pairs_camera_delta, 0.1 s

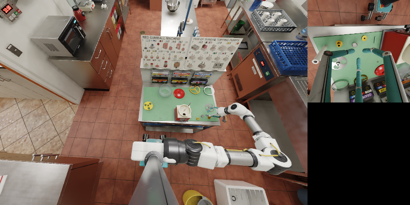R 556 119 1043, -26 24 94, -79 -61 -6, 30, tips 0 -22 199, 19 10 200, -19 10 200. Base. Camera 2025, -1 -40 -92

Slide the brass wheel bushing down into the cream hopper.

position x=+56 y=+19 z=+34 rotation rx=+2.0 ry=-0.8 rz=+0.9 grip=+1 thumb thumb_x=+0 thumb_y=+0 thumb_z=+0 index index_x=+1 index_y=+1 index_z=+0 middle middle_x=-1 middle_y=+0 middle_z=+0 | base forward=+0 left=+0 turn_left=+0.0
